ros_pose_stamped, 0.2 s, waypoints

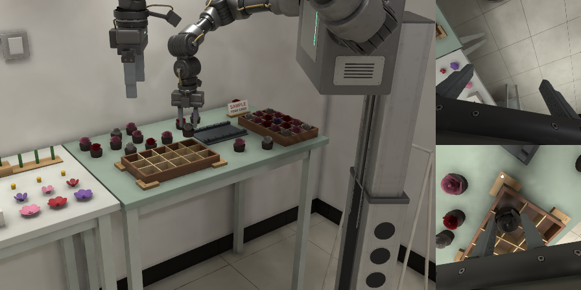R 476 -331 115, 0 0 -100, -99 17 0, 40. L 555 304 453, 0 0 -100, 0 100 0, 110. Base. Camera 400 1273 738, -2 -91 -40, -100 2 1
right_pose: {position: {x: 0.4763, y: -0.3307, z: 0.1150}, orientation: {x: 0.645, y: -0.764, z: 0.001, w: 0.001}}
right_gripper: {position: 0.0402}
left_pose: {position: {x: 0.5550, y: 0.3044, z: 0.4529}, orientation: {x: 0.000, y: -1.000, z: 0.000, w: 0.000}}
left_gripper: {position: 0.1100}
base: {forward: 0.0000, left: 0.0000, turn_left: 0.000}

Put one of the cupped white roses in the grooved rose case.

right_pose: {position: {x: 0.4741, y: -0.3297, z: 0.0535}, orientation: {x: 0.645, y: -0.765, z: 0.001, w: 0.002}}
right_gripper: {position: 0.0378}
left_pose: {position: {x: 0.5549, y: 0.3049, z: 0.4530}, orientation: {x: 0.000, y: -1.000, z: 0.000, w: 0.000}}
base: {forward: 0.0000, left: 0.0000, turn_left: 0.001}
